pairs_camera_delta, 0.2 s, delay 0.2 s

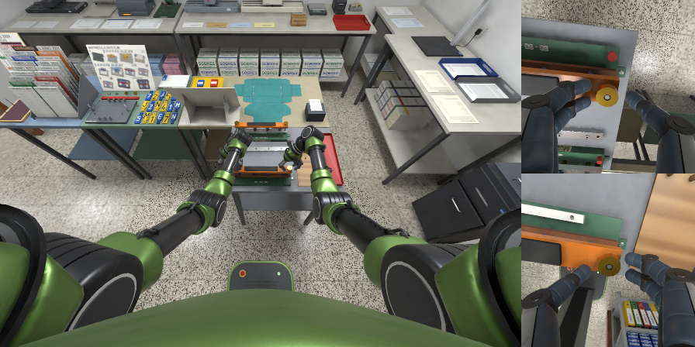R 153 -31 983, 0 50 87, 97 -22 12, 41, tips 0 -30 146, 12 28 146, -12 28 146. L -151 -34 987, 1 50 86, -100 1 0, 42, tips 0 30 146, 12 -28 146, -12 -28 146. Base. Camera 961, 0 -50 -87

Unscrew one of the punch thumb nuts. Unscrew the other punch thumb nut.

R: position x=+0 y=-1 z=+1 grip=-17 thumb thumb_x=+0 thumb_y=+9 thumb_z=+0 index index_x=+0 index_y=-8 index_z=+0 middle middle_x=+0 middle_y=-8 middle_z=+0 | L: position x=+0 y=+0 z=+0 grip=-15 thumb thumb_x=+0 thumb_y=-9 thumb_z=+0 index index_x=+0 index_y=+7 index_z=+0 middle middle_x=+0 middle_y=+7 middle_z=+0 | base forward=+0 left=+0 turn_left=+0.0
